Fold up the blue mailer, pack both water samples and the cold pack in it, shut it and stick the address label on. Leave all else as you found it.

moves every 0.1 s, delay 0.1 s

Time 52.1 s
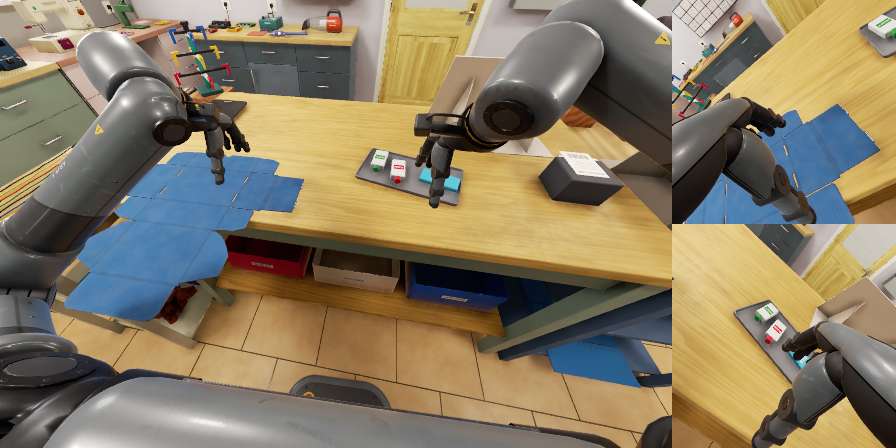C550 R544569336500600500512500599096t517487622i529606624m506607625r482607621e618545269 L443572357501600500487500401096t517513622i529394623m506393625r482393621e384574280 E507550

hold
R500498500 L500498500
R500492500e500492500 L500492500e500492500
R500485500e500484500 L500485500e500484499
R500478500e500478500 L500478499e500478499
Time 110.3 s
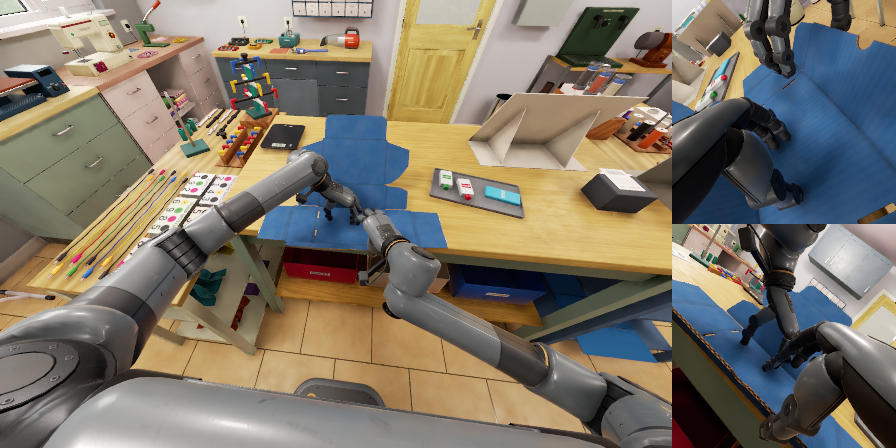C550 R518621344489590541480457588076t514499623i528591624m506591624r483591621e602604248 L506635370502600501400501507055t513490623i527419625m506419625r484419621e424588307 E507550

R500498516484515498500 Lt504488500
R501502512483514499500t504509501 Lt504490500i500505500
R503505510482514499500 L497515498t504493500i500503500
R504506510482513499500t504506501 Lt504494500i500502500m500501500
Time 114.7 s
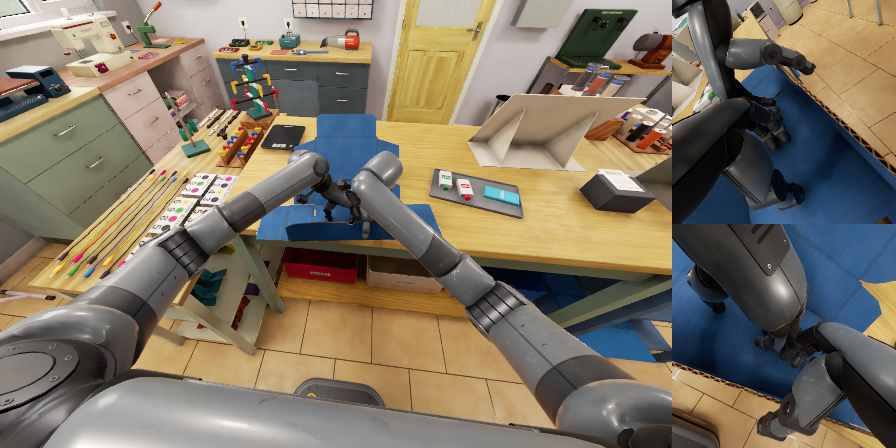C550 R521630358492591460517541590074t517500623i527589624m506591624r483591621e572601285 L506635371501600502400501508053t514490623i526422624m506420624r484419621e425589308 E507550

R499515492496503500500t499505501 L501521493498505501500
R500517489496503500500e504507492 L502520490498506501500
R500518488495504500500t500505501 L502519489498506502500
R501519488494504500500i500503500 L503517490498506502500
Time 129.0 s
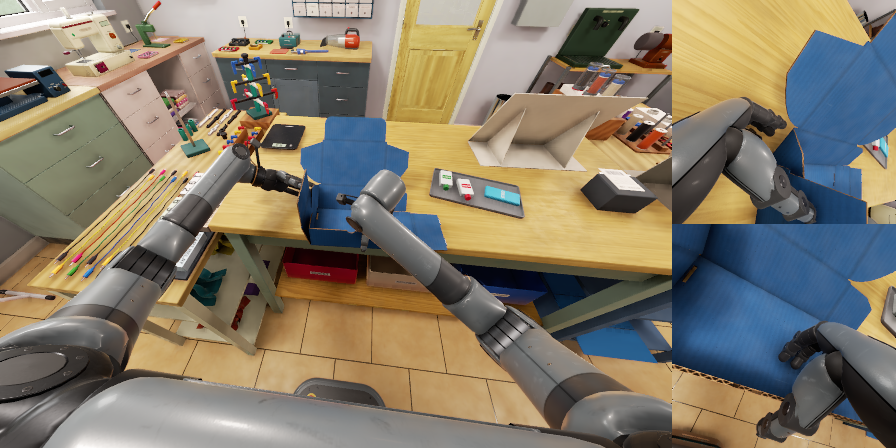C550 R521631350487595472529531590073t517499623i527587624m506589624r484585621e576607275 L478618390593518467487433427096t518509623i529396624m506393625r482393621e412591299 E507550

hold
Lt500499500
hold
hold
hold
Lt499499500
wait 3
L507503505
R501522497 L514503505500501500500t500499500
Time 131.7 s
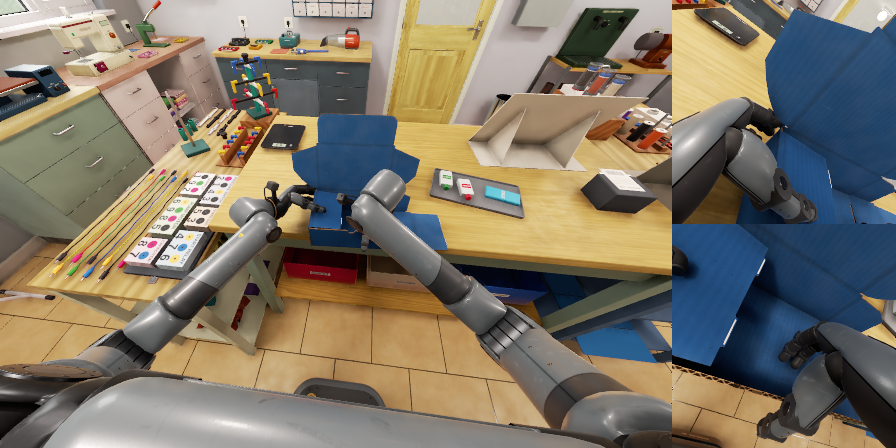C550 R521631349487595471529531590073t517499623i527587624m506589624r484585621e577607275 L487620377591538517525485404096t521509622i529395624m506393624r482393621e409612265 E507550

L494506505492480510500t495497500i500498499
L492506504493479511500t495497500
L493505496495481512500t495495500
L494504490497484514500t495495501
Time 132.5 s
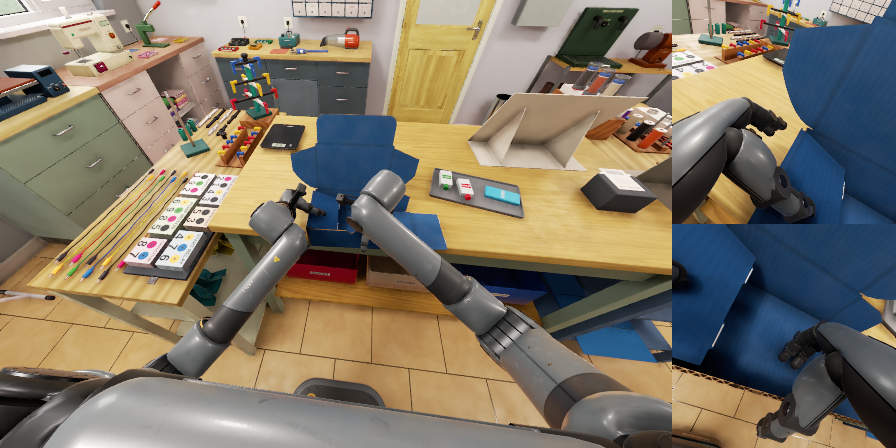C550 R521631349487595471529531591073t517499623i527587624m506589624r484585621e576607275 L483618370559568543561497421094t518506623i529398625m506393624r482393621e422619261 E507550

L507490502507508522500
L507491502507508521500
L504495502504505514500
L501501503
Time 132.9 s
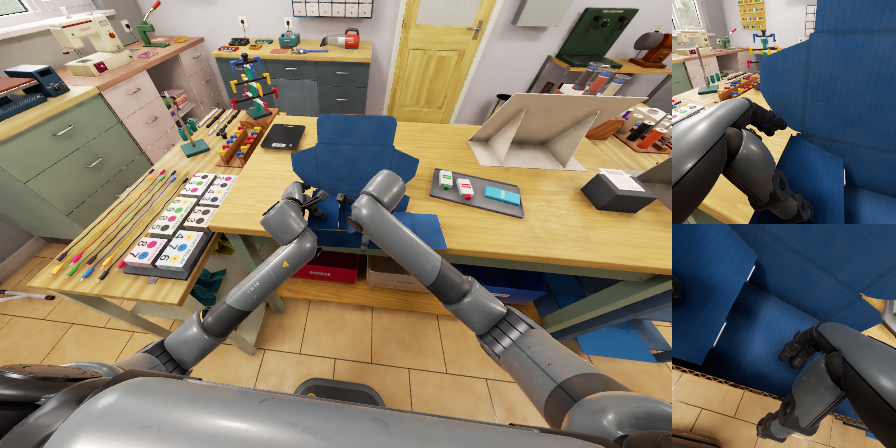C550 R521631349487595471529531591073t517499623i527587624m506589624r484585621e576607275 L485613369542579546549523416095t516507622i529398625m506393624r482393621e419617267 E507550

Lt498500500
Lt499500500
hold
Lt500501500
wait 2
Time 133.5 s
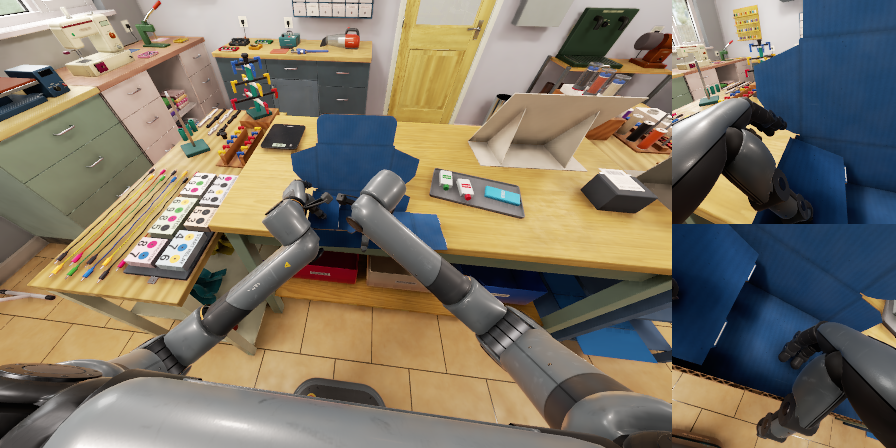C550 R521631349487595471529531591073t517499623i527587624m506589624r484585621e576607275 L485613369540579546549524416096t517507622i529398625m506393624r482393621e419617267 E507550

Lt500501500
hold
L500503504
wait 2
L506503503500510503500t499490502i500502500m500505500r500504500
L511503503500519506500t499491501i499508500m500511500r501510500e478488507
L512502503500523508500i499509500m500513500r501511500
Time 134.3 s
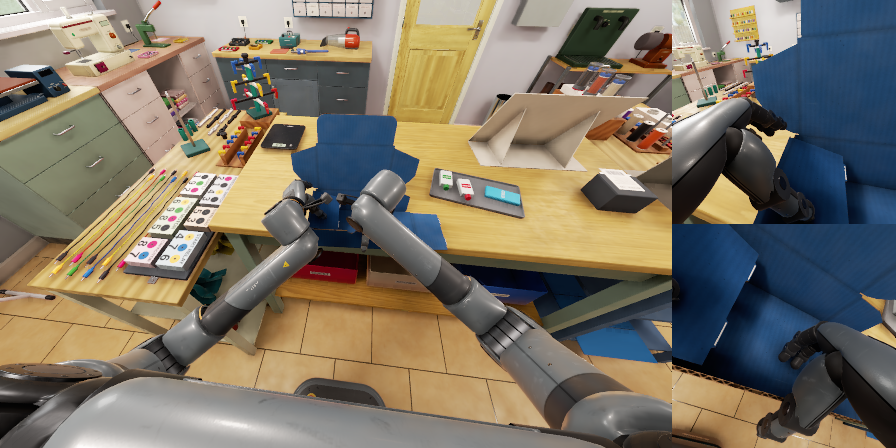C550 R521631349487595471529531591073t517499623i527587624m506589624r484585621e576607275 L487613369542580542539525412089t518504623i528400626m506396624r482396621e414614269 E507550

L512502503500523508500t499494501i500499500m500500501r500506500
L512502503501523507500t499482500i500505500m500502500r500505500
L512503502500523506500t500471498i499514500m500506500
L510504503497523506500t501466496i499520500m500511500
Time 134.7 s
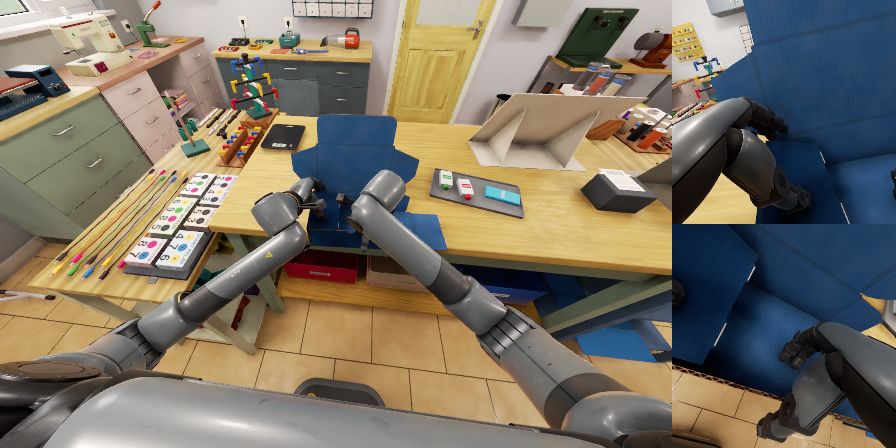C550 R521631349487595471529531591073t517499623i527587624m506589624r484585621e576607275 L492613367545585528504529404069t518491624i528407626m506403625r483405621e406607274 E507550

L508505504493522506500t499515500i500496499m500503500
L507506504491522506500t498531500i501490499e483466528
L507506503491522506500t498539499e487466527
L503505503492521508500t498527496e491467526
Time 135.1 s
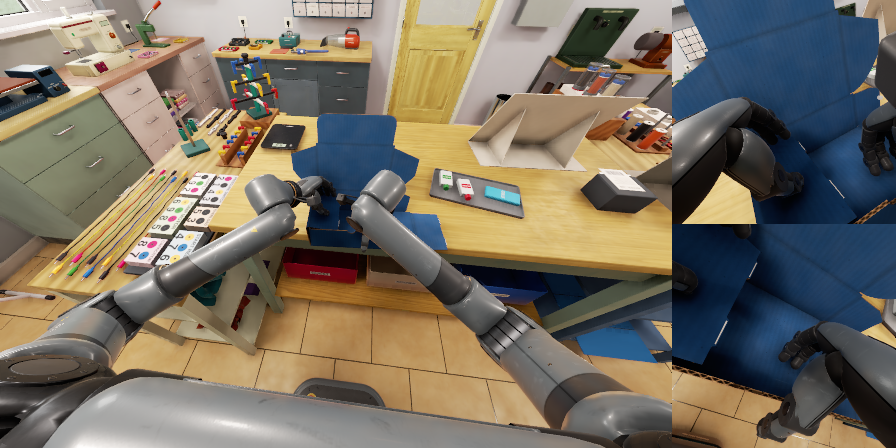C550 R521631349487595471529531591073t517499623i527587624m506589624r484585621e576607275 L495614366543590508475521406060t518486625i527411626m506409625r483407621e400597283 E507550

L499503502493521509500t497518496
L495502502493521510500
R501522498 L493501502494521511500t495506498
L493501502495521511500t494501499
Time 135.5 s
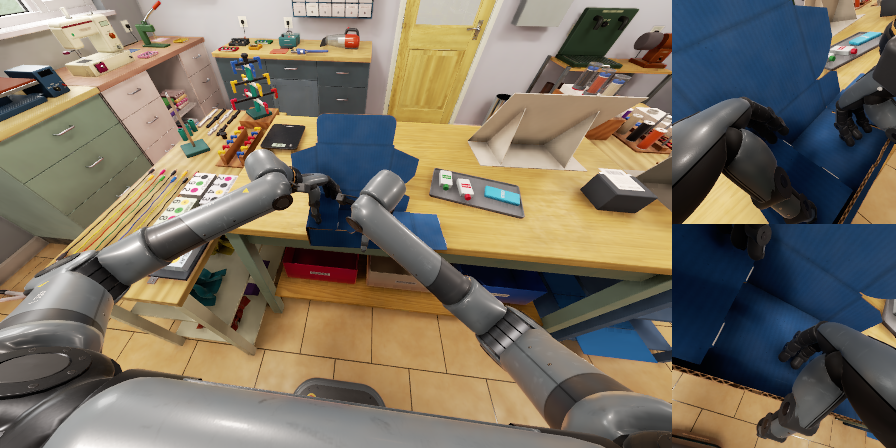C550 R521631349487595471529531591073t517499623i527587624m506589624r484585621e576607275 L494614365528595485442504419087t519511621i528408625m506408625r483407621e398581296 E507550

L494501502494521511500t497495501
L495500502494521511500t501482504i500505500m500503500
L495500501496521511500t502474504i499509501m500505500
L495502501499521509500t502475502i499511500m500505500
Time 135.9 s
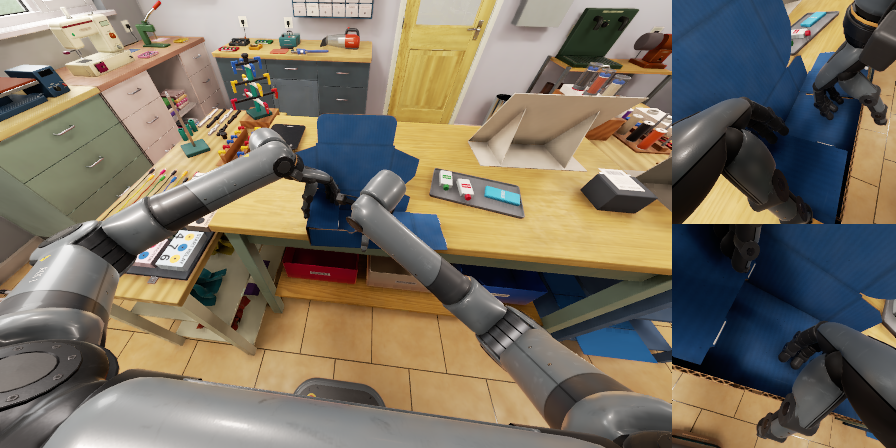C550 R521631349487595471529531591073t517499623i527587624m506589624r484585621e576607275 L491614364505596474420488441076t516502623i527411625m506409625r483405621e404574304 E507550

L495503501502522506500t501502499i500495499m500497500r500502500
L495503501504523505500t500510499i501492499r500503500
L495503501505523505500
L494503500505522505500
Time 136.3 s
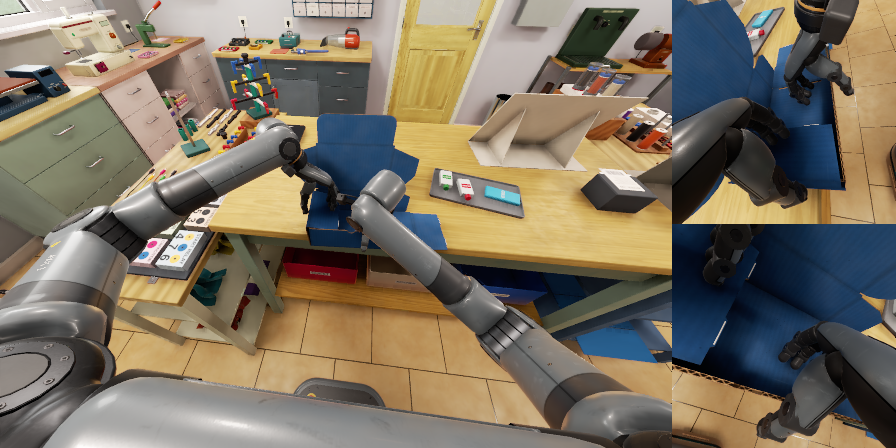C550 R521631350487595471529531591073t517499623i527587624m506589624r484585621e576607275 L488613363488597481406482470071t517496624i528409625m506408625r483407621e407572307 E507550

L494504501505522504500
L494506505505519498500
L494509510506515490500r500499500
L493511512505511484500
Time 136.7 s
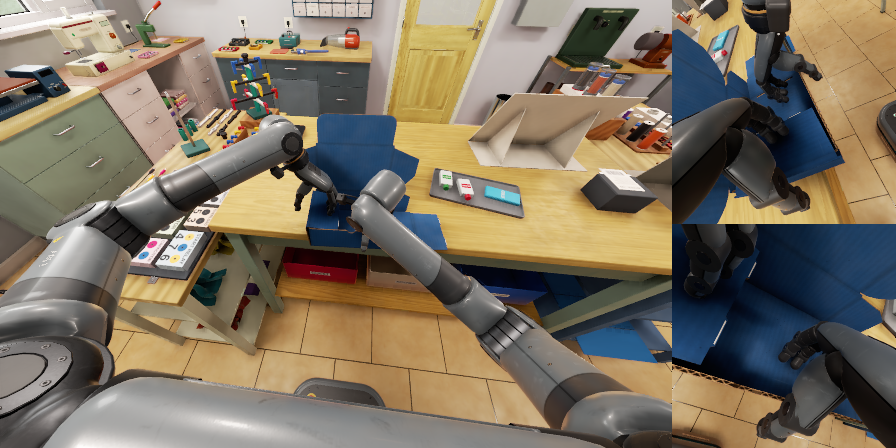C550 R521631350487595471529531591073t517499623i527587624m506589624r484585621e576607275 L485614363484599495401484498074t516499624i528408625m506407624r483408621e405573306 E507550

L494512512504509480500
L495514510501505478500
L496514507499502479500m500501500
L498510505499500486500
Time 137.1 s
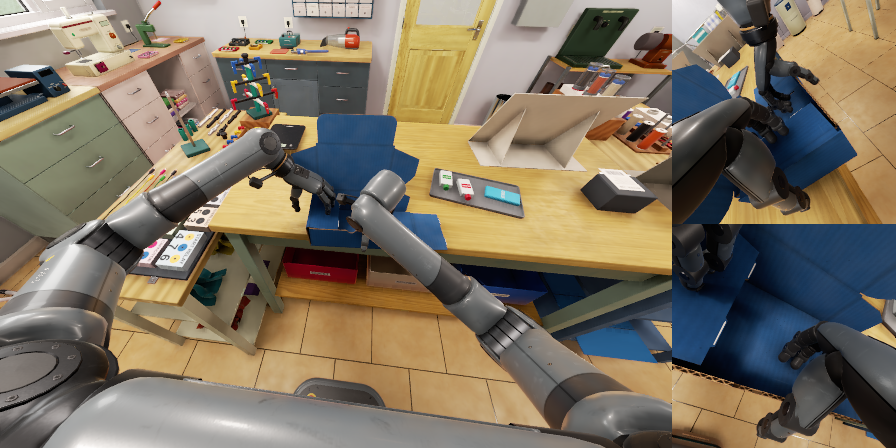C550 R521631350487595471529531591073t517499623i527587624m506589624r484585621e576607275 L484618366514599499401514509075t516499624i528408625m506407624r483407621e402580300 E507550

hold
hold
L501503505499500500500
hold
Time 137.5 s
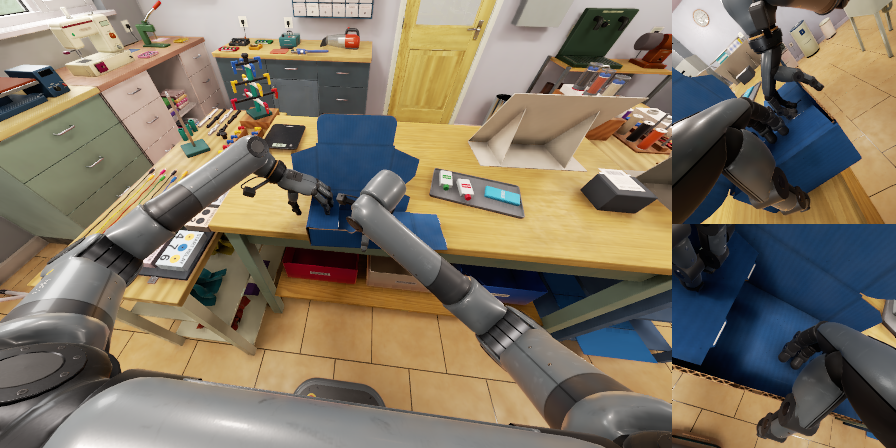C550 R521631350487595471529531591073t517499623i527587624m506589624r484585621e576607275 L484619366522597499403522509075t516499624i528408625m506407624r483407621e402582298 E507550

L500503504
Lt500499499i500503500m500504500r500503500
L501505503499500502500t500493500i499509500m500509500r501509500
L503507503500500504500t500489500i499513500m500512500r501512500
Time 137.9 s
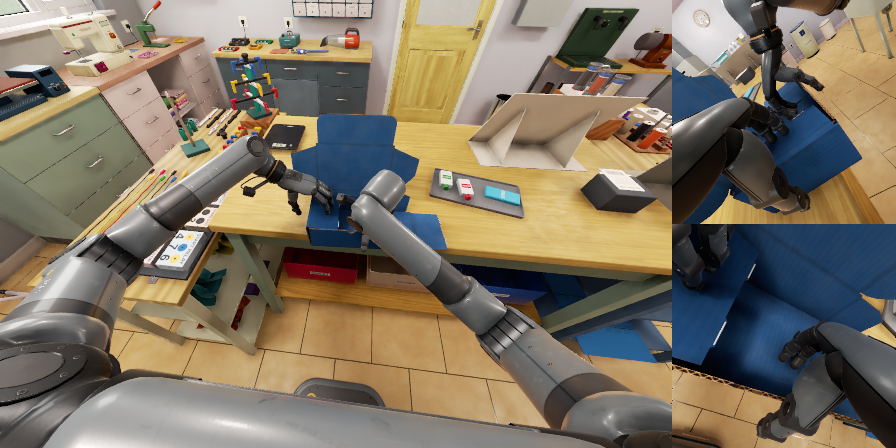C550 R521631350487595471529531591073t517499623i527587624m506589624r484585621e576607275 L484619366523597499403523509074t516498624i528408625m506407624r483408621e402582299 E507550

L503507503500500505500t500488500i499513500m500512500r501512500
L502507503500500505500t500489500i500498500m500498500r501512500
L502508503499500504500t500490500r501512500
R501521497 L502508502499500504500t500491500m500494500r500502500
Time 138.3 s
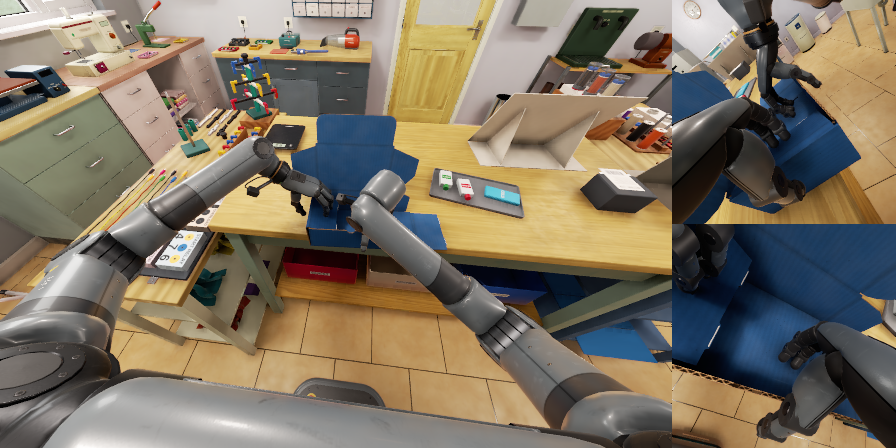C550 R521631350487595471529531591073t517499623i527587624m506589624r484585621e576607275 L485621366517599500402517509053t517484624i527416625m506414625r485422621e403581300 E507550

L502512502500500506500t500491500r500498500
L501514503500500507500t500491500
L502515503500500507500t500490500r500498500
L501515503500500507500t501498499i500504500m500503500r500496500
